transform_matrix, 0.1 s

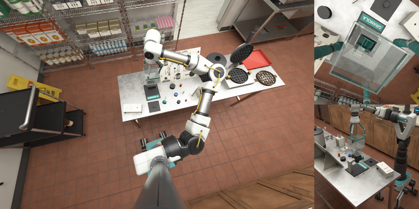R 596 -156 327, 7 5 -100, 11 99 6, 114, tips 0 -56 199, 58 33 200, -58 34 200. Camera 93 -26 1004, 34 -12 -93, -33 -94 0
matrix: -0.991 0.112 0.069 0.596 0.115 0.992 0.052 -0.156 -0.063 0.059 -0.996 0.327; gripper: 0.114; thumb: 0.000 -0.056 0.199; index: 0.058 0.033 0.200; middle: -0.058 0.034 0.200

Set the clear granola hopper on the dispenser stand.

matrix: -0.992 0.112 0.058 0.602 0.115 0.993 0.038 -0.152 -0.053 0.044 -0.998 0.326; gripper: 0.100; thumb: 0.000 -0.035 0.198; index: 0.015 0.017 0.196; middle: -0.016 0.017 0.197
